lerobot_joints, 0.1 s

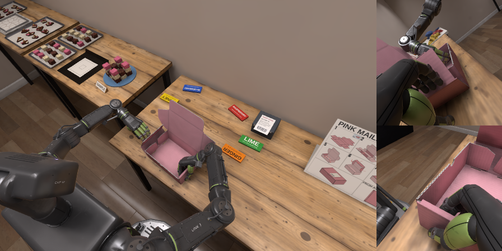R joints 55 22 -70 61 106 -84 -54, 413 -68 825, -51 -4 -86, -7 100 -1, 4, tips 16 34 125, 21 53 124, 4 51 123, -11 48 119, -27 55 109. L joints 43 42 -44 57 123 -91 -101, 464 240 870, -7 -48 -87, 13 86 -49, 54, tips 15 -12 125, 21 -81 125, 4 -81 125, -12 -82 122, -27 -84 109. Torso joints 459. Base. Camera 97 -395 1842, 47 38 -80, 55 -83 -8
{"right_j1.pos": 55.5, "right_j2.pos": 21.8, "right_j3.pos": -70.5, "right_j4.pos": 60.9, "right_j5.pos": 106.4, "right_j6.pos": -84.0, "right_j7.pos": -54.4, "right_grip.pos": 4, "right_thumb_x.pos": 16.1, "right_thumb_y.pos": 33.9, "right_thumb_z.pos": 124.9, "right_index_x.pos": 20.6, "right_index_y.pos": 53.3, "right_index_z.pos": 123.7, "right_middle_x.pos": 4.1, "right_middle_y.pos": 51.5, "right_middle_z.pos": 122.6, "right_ring_x.pos": -11.4, "right_ring_y.pos": 48.1, "right_ring_z.pos": 119.3, "right_little_x.pos": -27.4, "right_little_y.pos": 54.9, "right_little_z.pos": 108.7, "left_j1.pos": 43.2, "left_j2.pos": 42.3, "left_j3.pos": -43.7, "left_j4.pos": 56.9, "left_j5.pos": 122.7, "left_j6.pos": -90.6, "left_j7.pos": -100.9, "left_grip.pos": 56, "left_thumb_x.pos": 14.8, "left_thumb_y.pos": -12.4, "left_thumb_z.pos": 124.6, "left_index_x.pos": 21.4, "left_index_y.pos": -80.8, "left_index_z.pos": 125.1, "left_middle_x.pos": 3.8, "left_middle_y.pos": -81.5, "left_middle_z.pos": 125.4, "left_ring_x.pos": -12.2, "left_ring_y.pos": -81.8, "left_ring_z.pos": 122.0, "left_little_x.pos": -27.5, "left_little_y.pos": -83.8, "left_little_z.pos": 109.1, "t1.pos": 458.8, "forward.pos": 0.0, "left.pos": 0.0, "turn_left.pos": 0.0}

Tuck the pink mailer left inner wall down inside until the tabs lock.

{"right_j1.pos": 55.0, "right_j2.pos": 21.2, "right_j3.pos": -70.8, "right_j4.pos": 59.5, "right_j5.pos": 106.4, "right_j6.pos": -84.2, "right_j7.pos": -55.0, "right_grip.pos": 0, "right_thumb_x.pos": 18.9, "right_thumb_y.pos": 67.1, "right_thumb_z.pos": 109.9, "right_index_x.pos": 20.1, "right_index_y.pos": 41.4, "right_index_z.pos": 118.4, "right_middle_x.pos": 4.3, "right_middle_y.pos": 50.3, "right_middle_z.pos": 122.0, "right_ring_x.pos": -11.5, "right_ring_y.pos": 48.7, "right_ring_z.pos": 119.6, "right_little_x.pos": -27.4, "right_little_y.pos": 54.9, "right_little_z.pos": 108.7, "left_j1.pos": 40.9, "left_j2.pos": 39.8, "left_j3.pos": -41.6, "left_j4.pos": 57.7, "left_j5.pos": 125.8, "left_j6.pos": -90.0, "left_j7.pos": -100.6, "left_grip.pos": 56, "left_thumb_x.pos": 14.9, "left_thumb_y.pos": -12.2, "left_thumb_z.pos": 124.6, "left_index_x.pos": 21.4, "left_index_y.pos": -81.2, "left_index_z.pos": 125.1, "left_middle_x.pos": 3.8, "left_middle_y.pos": -81.7, "left_middle_z.pos": 125.4, "left_ring_x.pos": -12.2, "left_ring_y.pos": -82.0, "left_ring_z.pos": 122.0, "left_little_x.pos": -27.5, "left_little_y.pos": -83.9, "left_little_z.pos": 109.1, "t1.pos": 458.5, "forward.pos": 0.1, "left.pos": 0.0, "turn_left.pos": 0.0}
